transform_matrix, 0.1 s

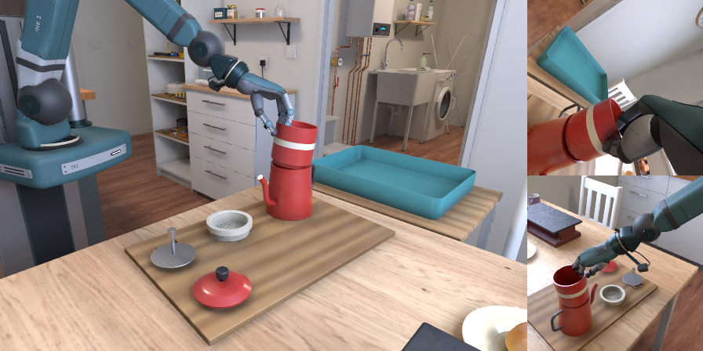R 602 156 973, 37 -17 -91, 77 60 20, 0, tips 15 39 124, 22 53 125, 5 56 126. Camera 888 -608 1162, -36 87 -35, 92 39 2
matrix: -0.512 0.774 0.373 0.602 0.780 0.601 -0.175 0.156 -0.359 0.201 -0.911 0.973; gripper: 0.000; thumb: 0.015 0.039 0.124; index: 0.022 0.053 0.125; middle: 0.005 0.056 0.126

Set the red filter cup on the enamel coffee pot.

matrix: -0.513 0.772 0.375 0.602 0.780 0.602 -0.171 0.156 -0.358 0.204 -0.911 0.965; thumb: 0.019 0.057 0.117; index: 0.020 0.043 0.120; middle: 0.005 0.047 0.122
